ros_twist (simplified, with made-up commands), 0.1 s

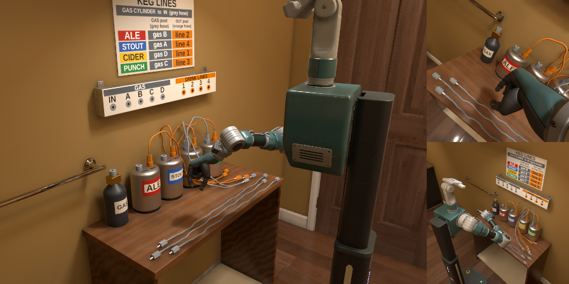R 456 -3 172, 4 20 -98, 99 9 6, 12, tips 15 27 124, 15 66 125, 6 43 74, -10 40 66, -21 39 60. Base. Camera -152 961 727, 46 -83 -32, -87 -49 1

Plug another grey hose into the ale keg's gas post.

twist: {linear: {x: 0.004, y: 0.192, z: -0.092}, angular: {x: 0.47, y: 0.21, z: -0.25}}
gripper: {position: 0.013}
thumb: {thumb_x: 0.000, thumb_y: 0.000, thumb_z: 0.000}
index: {index_x: 0.000, index_y: 0.000, index_z: 0.000}
middle: {middle_x: 0.000, middle_y: 0.000, middle_z: 0.000}
ring: {ring_x: 0.000, ring_y: 0.000, ring_z: 0.000}
little: {little_x: 0.000, little_y: 0.000, little_z: 0.000}
cmd_vel: {linear: {x: 0.000, y: 0.000}, angular: {z: 0.00}}
